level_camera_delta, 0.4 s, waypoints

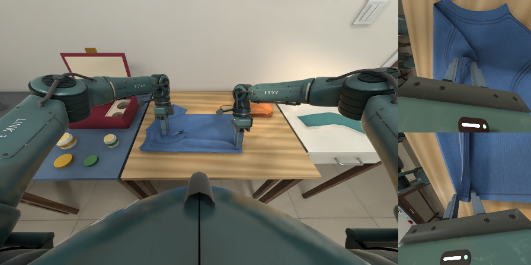R 166 458 340, 0 88 -47, 1 47 88, 28. L -154 457 415, 1 92 -39, 0 39 92, 29. Base. Head 0 49. Camera 1287, 0 75 66, 100 0 0

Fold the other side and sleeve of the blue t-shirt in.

R500496504500500500508 L500497503500500500507
